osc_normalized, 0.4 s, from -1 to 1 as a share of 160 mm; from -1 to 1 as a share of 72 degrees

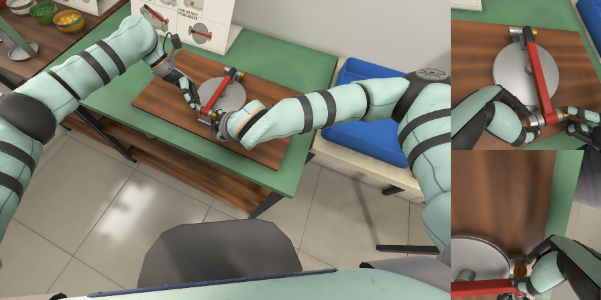R 467 -14 64, 90 31 -29, -37 22 -90, 8, tips 12 24 104, 13 53 105, 6 37 62. L 508 41 65, -82 -36 -45, -57 34 75, 8, tips 13 -24 104, 13 -53 105, 5 -36 59. Base. Head -5 54. Camera 154 -7 503, 43 -5 -90, -8 -100 1

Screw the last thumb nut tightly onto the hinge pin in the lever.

[0.000, -0.003, 0.005, 0.312, 0.526, -0.003, 1.00, 0.004, 0.035, -0.011, 0.003, -0.020, -0.007, 0.000, 0.001, -0.017, -0.011, 0.006, 0.012, -0.294, -0.479, -0.002, 1.00, 0.000, 0.000, 0.000, -0.001, 0.007, -0.002, 0.000, -0.001, -0.019, 0.000, 0.000, 0.000, 0.000, 0.000]
